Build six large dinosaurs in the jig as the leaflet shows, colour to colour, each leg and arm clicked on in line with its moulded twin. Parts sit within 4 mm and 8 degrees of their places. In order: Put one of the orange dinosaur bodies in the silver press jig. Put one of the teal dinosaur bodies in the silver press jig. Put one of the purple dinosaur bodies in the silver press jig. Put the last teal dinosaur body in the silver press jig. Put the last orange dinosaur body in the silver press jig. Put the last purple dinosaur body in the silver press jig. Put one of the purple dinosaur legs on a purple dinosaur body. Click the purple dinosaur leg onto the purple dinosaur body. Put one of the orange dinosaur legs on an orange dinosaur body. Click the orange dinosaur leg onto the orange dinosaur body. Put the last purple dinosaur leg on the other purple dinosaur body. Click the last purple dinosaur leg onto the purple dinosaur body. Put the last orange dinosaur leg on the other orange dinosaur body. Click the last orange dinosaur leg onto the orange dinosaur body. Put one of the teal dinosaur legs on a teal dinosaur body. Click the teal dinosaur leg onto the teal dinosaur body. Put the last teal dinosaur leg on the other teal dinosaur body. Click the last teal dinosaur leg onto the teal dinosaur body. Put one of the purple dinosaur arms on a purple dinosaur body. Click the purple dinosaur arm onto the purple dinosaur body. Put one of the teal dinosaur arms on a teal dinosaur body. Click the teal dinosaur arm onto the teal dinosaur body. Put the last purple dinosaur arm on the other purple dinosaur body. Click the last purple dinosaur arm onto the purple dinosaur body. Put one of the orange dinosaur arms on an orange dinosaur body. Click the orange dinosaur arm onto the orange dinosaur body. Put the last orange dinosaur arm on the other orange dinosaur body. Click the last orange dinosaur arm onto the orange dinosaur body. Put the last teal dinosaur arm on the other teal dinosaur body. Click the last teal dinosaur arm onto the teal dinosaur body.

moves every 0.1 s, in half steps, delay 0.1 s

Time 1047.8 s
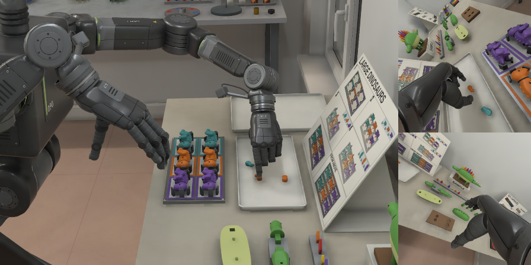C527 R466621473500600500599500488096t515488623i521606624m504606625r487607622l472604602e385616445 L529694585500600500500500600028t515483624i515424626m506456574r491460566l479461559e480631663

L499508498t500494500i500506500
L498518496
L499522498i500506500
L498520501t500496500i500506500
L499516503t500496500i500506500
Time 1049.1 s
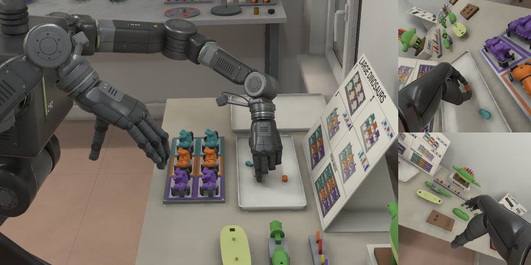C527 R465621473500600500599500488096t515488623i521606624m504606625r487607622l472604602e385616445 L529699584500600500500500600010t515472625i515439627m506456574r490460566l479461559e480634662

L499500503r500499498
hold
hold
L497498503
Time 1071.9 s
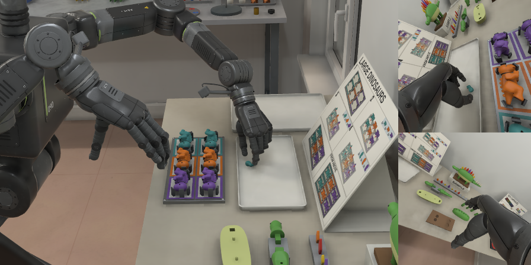C527 R466621473500600500599500488096t515488623i521606624m504606625r487607622l472604602e385617445 L525697601500600500459500591022t515478624i515427625m507456574r490460566l479461560e472623682

L499516503t500496500i500504500
L499510503500500500500t500496500i500504500
Lt500496500i500504500
Lt500495500i500504500
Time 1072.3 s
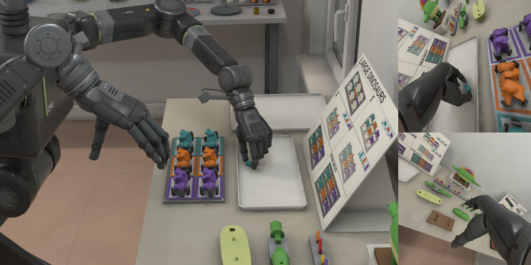C527 R465621473500600500599500488096t515488623i521606624m504606625r487607622l472604602e385617445 L525699601500600500459500591016t515474625i515431625m507456574r490460566l479461560e473624681

Lt500495500i500504500
Lt500495500i500504500
Lt500495499i500504500
Lt500494499i500504500
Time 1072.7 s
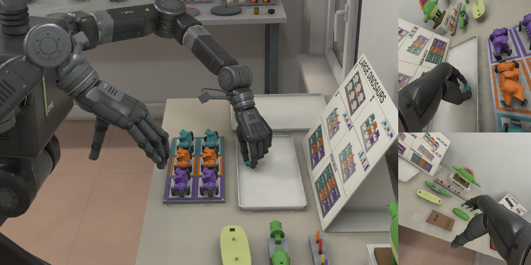C527 R465621473500600500599500488096t515488623i521606624m504606625r487607622l472604602e385617445 L525699601500600500459500591010t515471625i515436625m507456574r490460566l479461560e473624681

Lt500498500i500501500
Lt500497499i500502499m500501499r500500499l500500499
Lm500501498r500500498l500500498
L499500503t500496499i500504499m500500497
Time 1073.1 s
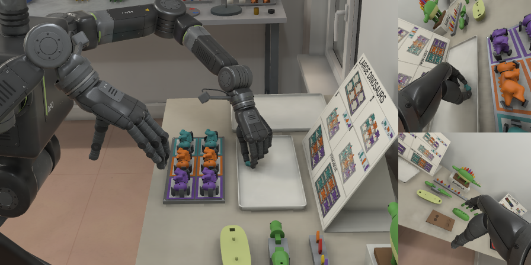C527 R465621473500600500599500488096t515488623i521606624m504606625r487607622l472604602e385617445 L525699601500600500459500591008t515469624i515436625m507457573r490460564l479461558e473624681

L499498503r500499498l500500498
L499496503
L499488503
L501478502
L500470500
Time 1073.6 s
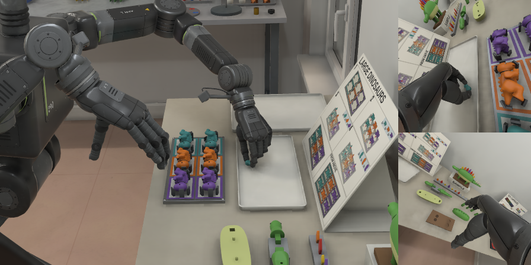C527 R466621473500600500599500488096t515488623i521606624m504606625r487607622l472604602e385617445 L525697601500600500459500591008t515469624i515436625m507456571r490459563l479461557e472623682

L498472501
L498480501
hold
hold
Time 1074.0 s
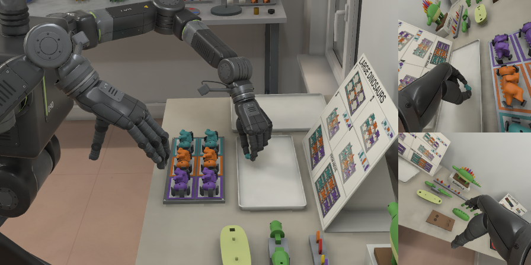C527 R466621473500600500599500488096t515488623i521606624m504606625r487607622l472604602e385617445 L525694601500600500459500591008t515469624i515436625m507456571r490459563l479461557e472621682

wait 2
L492482510500514500500
L480466520500532500500
L468456532500560500500
L460460538500582500500
